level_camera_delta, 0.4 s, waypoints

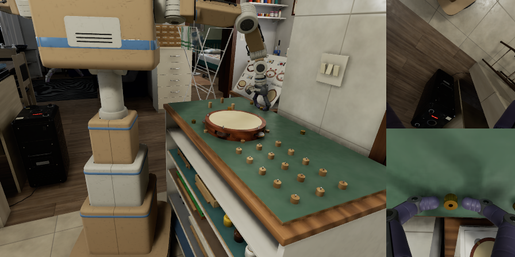R 380 397 1196, 19 98 8, -37 0 93, 29, tips 0 -23 130, 0 22 131. L -681 285 1274, 0 100 0, -47 0 -88, 126, tips 0 101 126, 0 -101 129. Base. Camera 1290, 1 40 92, 100 -3 0

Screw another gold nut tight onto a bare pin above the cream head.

R500500500500500500483t500509497i500487494 L500500500t500500500i500500499 B500500500
